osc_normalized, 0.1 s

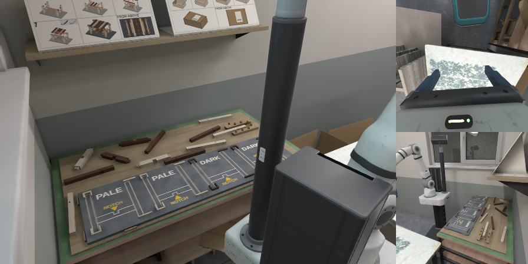R 471 -154 299, 0 0 -100, 0 100 0, 110. Base. Camera -484 -114 751, 54 66 -51, 77 -64 -1

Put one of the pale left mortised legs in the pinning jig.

[0.002, 0.006, -0.001, 0.000, 0.000, 0.000, -1.00, -0.156, 0.000, 0.000]
